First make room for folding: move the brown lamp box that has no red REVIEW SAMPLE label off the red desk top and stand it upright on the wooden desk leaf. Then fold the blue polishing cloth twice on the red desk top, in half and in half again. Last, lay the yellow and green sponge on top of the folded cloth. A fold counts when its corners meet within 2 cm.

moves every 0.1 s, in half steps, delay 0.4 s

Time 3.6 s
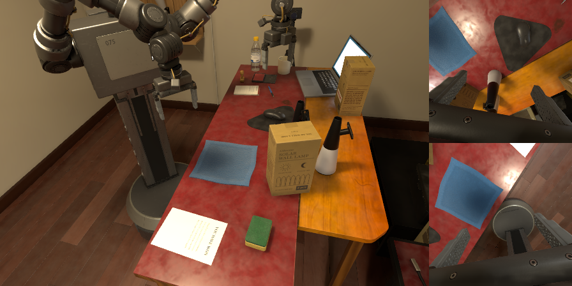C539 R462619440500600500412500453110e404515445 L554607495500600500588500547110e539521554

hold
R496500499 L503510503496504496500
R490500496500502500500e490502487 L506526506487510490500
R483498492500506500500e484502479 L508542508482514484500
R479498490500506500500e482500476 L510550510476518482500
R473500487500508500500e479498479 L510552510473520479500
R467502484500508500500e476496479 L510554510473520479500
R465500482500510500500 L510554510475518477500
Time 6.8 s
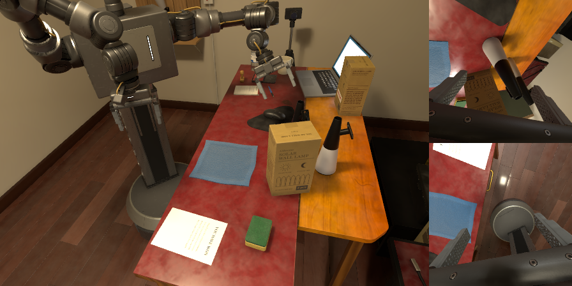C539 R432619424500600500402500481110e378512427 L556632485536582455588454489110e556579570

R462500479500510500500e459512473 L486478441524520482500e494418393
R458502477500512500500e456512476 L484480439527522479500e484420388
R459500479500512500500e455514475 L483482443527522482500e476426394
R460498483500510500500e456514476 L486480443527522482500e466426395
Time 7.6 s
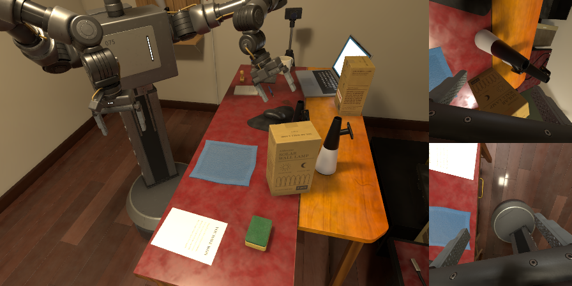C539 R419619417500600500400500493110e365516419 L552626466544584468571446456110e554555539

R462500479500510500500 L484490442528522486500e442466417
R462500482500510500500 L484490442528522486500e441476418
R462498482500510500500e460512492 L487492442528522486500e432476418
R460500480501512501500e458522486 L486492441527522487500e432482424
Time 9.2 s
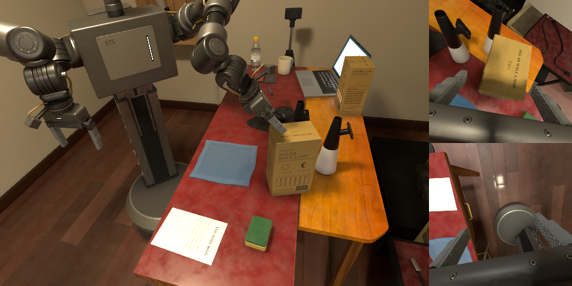C539 R391619403500600500402500521110e334527410 L540620418563578503509496400110e503540472

hold
L518516499
L538534499
L551546500500502500500
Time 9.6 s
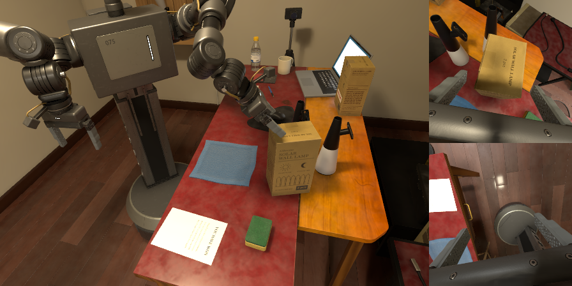C539 R391618403500600500402500521110e333527410 L540620416564577504506500400110e498543469

L548548500
L542546500
L535542501
L533538501e524538501
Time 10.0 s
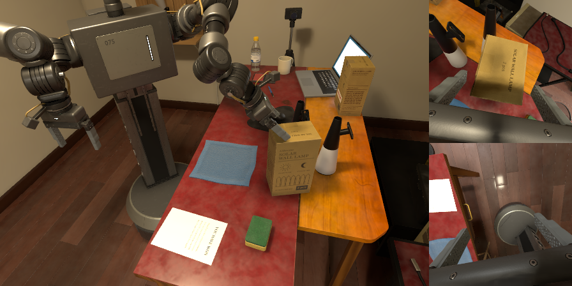C539 R391618402500600500402500521110e333527410 L545624416564577504506500400110e500546468

L530534501
L518522501
L507506501
hold
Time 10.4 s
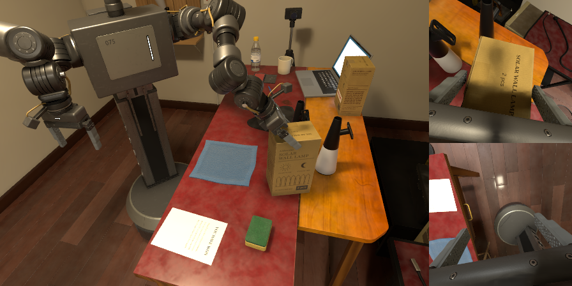C539 R391618402500600500402500521110e333527410 L554634416564577503505500400110e505553468

L497498500500500500496
hold
hold
L501500501500500500496
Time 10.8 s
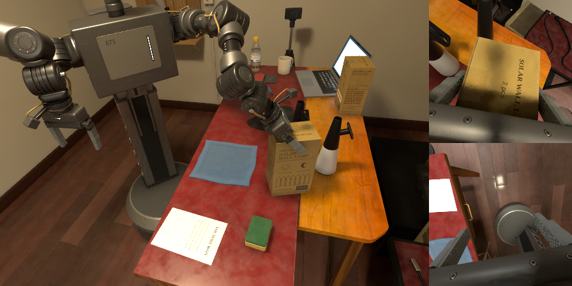C539 R391618402500600500402500521110e333527410 L557638416564577503505500400110e508558468

hold
L499498501500500500496
hold
L499500499500500500496
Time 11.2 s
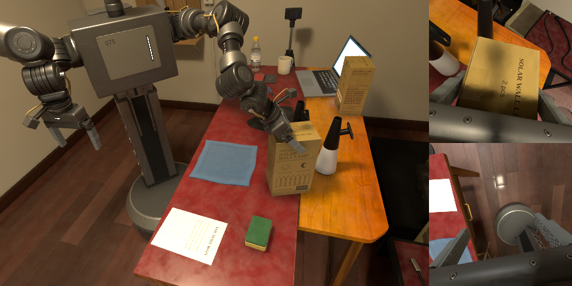C539 R391618402500600500402500521110e333527410 L557638416564577503505500400102e507558468

hold
hold
hold
hold
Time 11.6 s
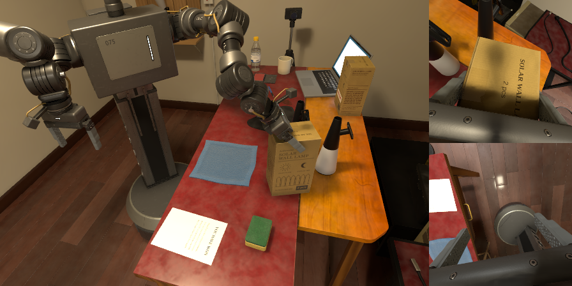C539 R391618402500600500402500521110e333527410 L557637416564577503505500400099e508558468

hold
L500500500
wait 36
L500498500
L500486500
L500474500
L499466501
L499470501
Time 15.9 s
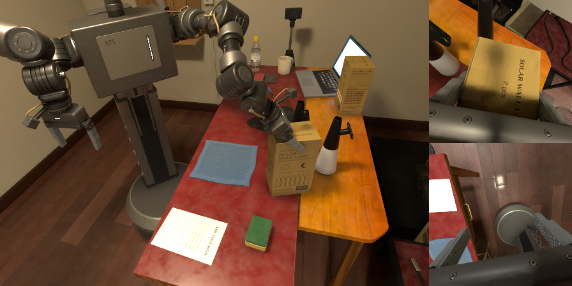C539 R391618402500600500402500521110e333527410 L557637416564577503505500400099e508558468

L499480501
hold
L500498500
hold
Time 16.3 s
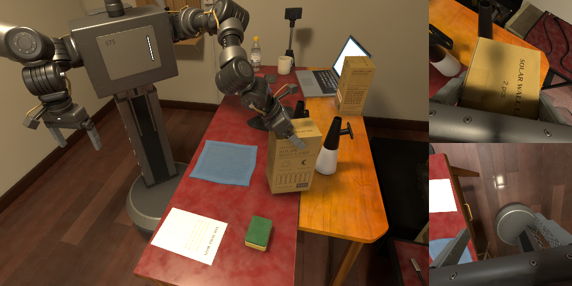C539 R391618402500600500402500521110e333527410 L557633416564577503505500400099e508555469

hold
hold
hold
hold
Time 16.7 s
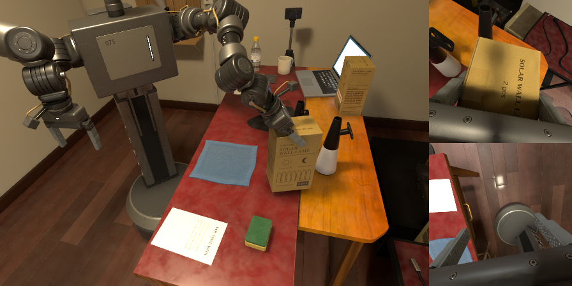C539 R391618402500600500402500521110e333527410 L557632416564577503505500400099e507554469

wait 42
L518496487500512500500
L541496473500524500500e530508516
L559496466499532499500e547516524
L566498462499538499500e554520528
L569496459499540501500e552522530
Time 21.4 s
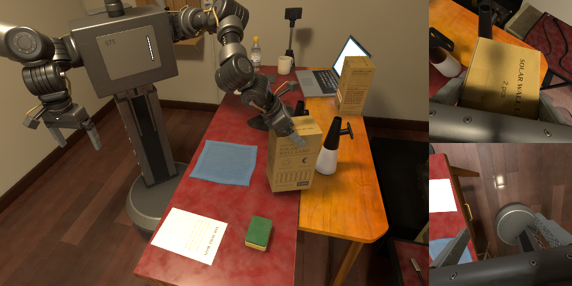C539 R391618402500600500402500521110e333527410 L557632416564577503504500400099e507554469

L568496458499540501500e545526525
L565496458500540500500e537534523
L565496458499540499500e530542513
L562498460499538499500e516544504
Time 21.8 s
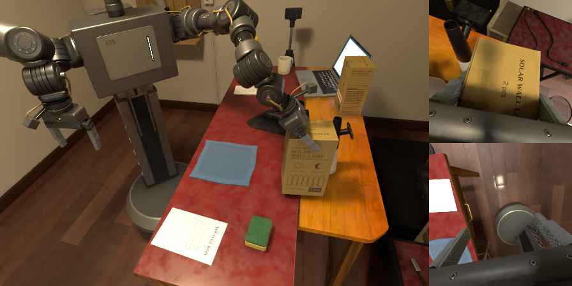C539 R391618402500600500402500521110e333527410 L570632408563577487480500402099e515557473

L557502463499534499500e499554490
L537512475499524499500
L517522486499512499500
L504522493500504500500
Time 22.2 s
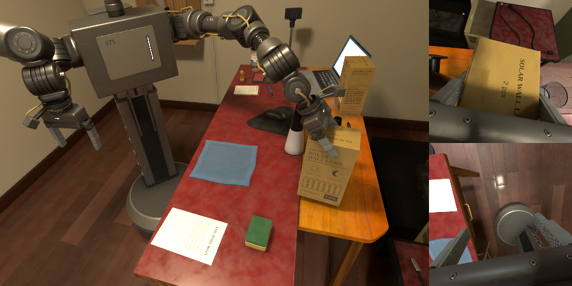C539 R391618402500600500402500521110e333527410 L584632400557577470453500412099e523565477

L500516500500500500511
L497506500500500500500
hold
hold
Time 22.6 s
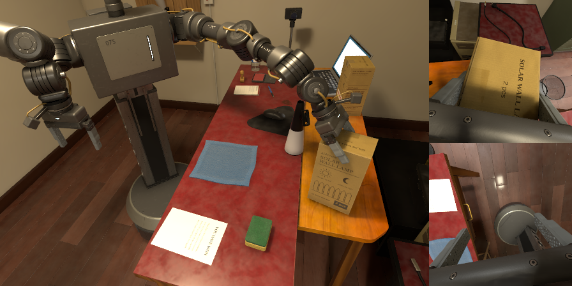C539 R391619402500600500402500521110e333527410 L591636395552577462441500419099e521575474

L500500503
L490484510
L477460517
L466438525
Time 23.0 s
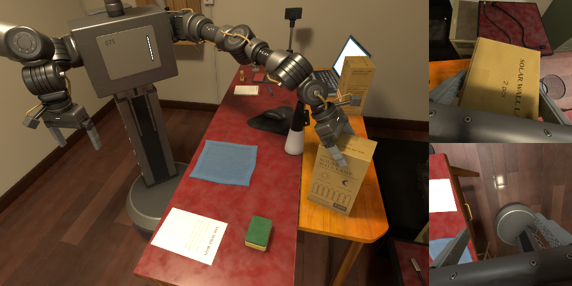C539 R391618403500600500402500521110e333527410 L590637395552577462441500419110e519578473

L460432531
L465440527
L473458518
L484478510
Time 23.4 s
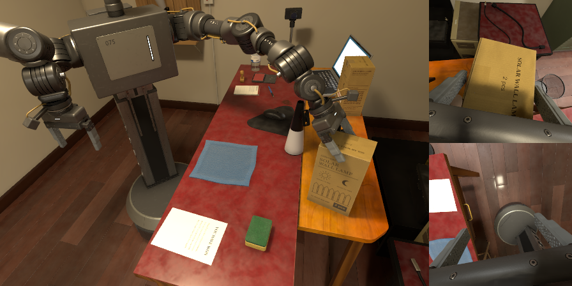C539 R391619402500600500402500521110e333527410 L588632397552577462441500419110e525571478

hold
hold
hold
hold
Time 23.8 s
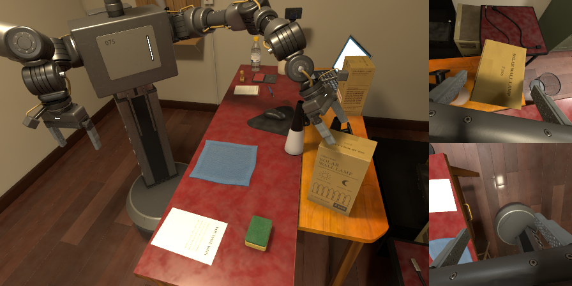C539 R391618403500600500402500521110e333527410 L581621402552576462441500419110e532558487

L486482511501500501500
L469472525501498504484
L445496550504496513500
L422532569507494521469
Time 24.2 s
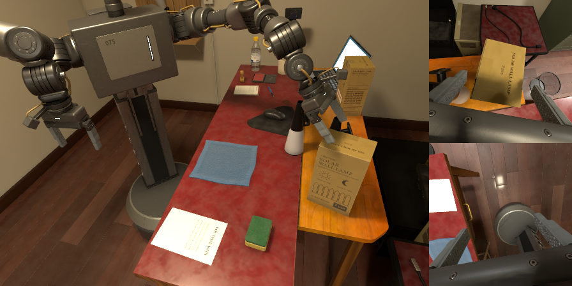C539 R391618402500600500402500521110e333527410 L581621403552577462441500419110e532557488

L412554579508494525500e535502547
L410560582510494527476e533504547
L405562583510492527500
L405560583510492527485
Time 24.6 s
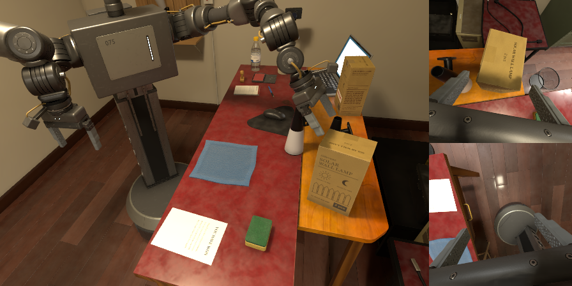C539 R391618402500600500402500521110e333527410 L572619410548580465443498418096e535554493

L404560585508492528500e523510534
L405560583508494528491e517506528
L404560585511492528500e517514525
L404562585513492527500e516526518
